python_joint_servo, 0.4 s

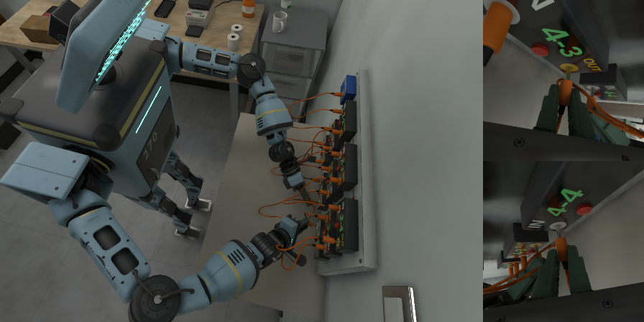R joints 91 39 -110 83 69 -5 81, 623 -134 89, 62 61 -50, 0 -64 -77, 13. L joints 91 13 -113 72 20 -16 139, 630 -47 83, 64 -59 -50, -1 -65 76, 13. Torso joints 511. Base. Camera 449 -366 896, -10 46 -88, 98 22 0
right.servo_j([1.596, 0.678, -1.925, 1.451, 1.210, -0.084, 1.411])
right.gripper.move(0.013)
left.servo_j([1.595, 0.231, -1.966, 1.259, 0.352, -0.286, 2.428])
left.gripper.move(0.013)
torso.move(0.511)
base.move(0.000, 0.000, 0.000)

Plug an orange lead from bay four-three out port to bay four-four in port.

right.servo_j([1.793, 0.509, -2.306, 1.312, 1.331, 0.147, 1.567])
right.gripper.move(0.000)
left.servo_j([1.612, 0.166, -2.021, 1.111, 0.426, -0.191, 2.411])
left.gripper.move(0.000)
